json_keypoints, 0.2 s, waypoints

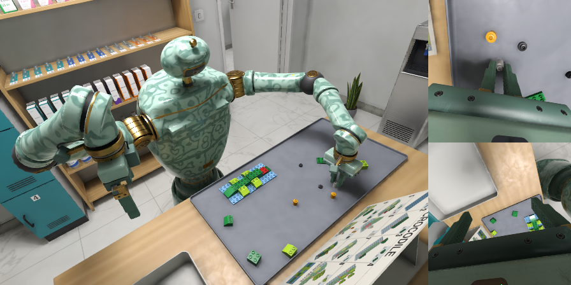R 440 -365 1152, -1 -1 -100, -96 29 0, 110. L 619 256 835, 0 0 -100, -100 8 0, 15. Base. Camera 855 -390 1542, -66 42 -62, 61 78 -13
{"right": {"points": [440.3, -364.0, 1272.0, 501.7, -383.8, 1151.8, 377.4, -345.9, 1152.3]}, "left": {"points": [619.6, 256.7, 955.1, 602.2, 257.5, 835.2, 636.6, 254.8, 835.1]}, "base": [0.0, 0.0, 0.000]}

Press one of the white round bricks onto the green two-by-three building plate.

{"right": {"points": [440.6, -364.0, 1271.8, 501.9, -383.8, 1151.5, 377.6, -345.9, 1152.1]}, "left": {"points": [620.2, 257.6, 953.5, 610.0, 257.9, 833.6, 630.0, 256.3, 833.5]}}
